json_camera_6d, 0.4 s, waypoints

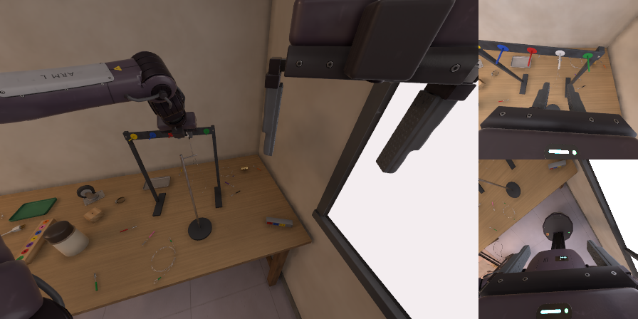R 94 -10 177, 0 80 60, 97 15 -21, 110. L -204 -91 606, -11 25 96, 99 -10 13, 33. Base. Camera 1582, 0 -80 -60
{"right": {"position": [0.094, -0.010, 0.177], "rotation": [0.256, -0.577, 0.775, 0.967, 0.152, -0.206], "gripper": 0.110}, "left": {"position": [-0.204, -0.091, 0.606], "rotation": [-0.127, -0.962, 0.241, 0.986, -0.096, 0.133], "gripper": 0.033}, "base": [0.000, 0.000, 0.000]}

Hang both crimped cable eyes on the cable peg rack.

{"done": true}
